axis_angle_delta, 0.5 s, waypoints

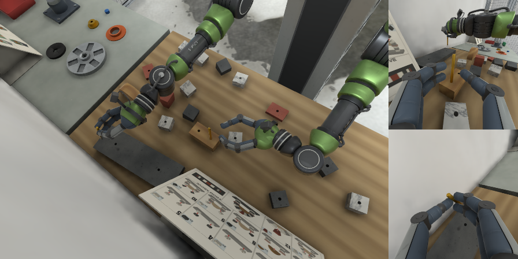R 672 -281 140, 80 -52 -30, -60 -76 -26, 0, tips 0 -9 145, 12 9 147, -12 6 145. L 435 2 96, 55 -83 -9, -83 -55 0, 25, tips 0 22 146, 12 -21 147, -12 -21 147. Base. Camera 649 176 739, -23 -36 -91, -66 74 -13

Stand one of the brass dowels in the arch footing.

right position: -0.3 0.0 -0.2; rotation: 0.48 0.41 0.78 20.6; thumb: 0.0 0.2 -0.2; index: 0.0 -0.4 -0.2; middle: 0.0 0.0 0.0
left position: 0.0 0.0 0.0; rotation: 0.22 0.97 0.12 0.1; gripper: 2.6; thumb: 0.0 0.0 0.0; index: 0.0 0.0 0.0; middle: 0.0 0.0 0.0
base: 0.0 0.0 0.0
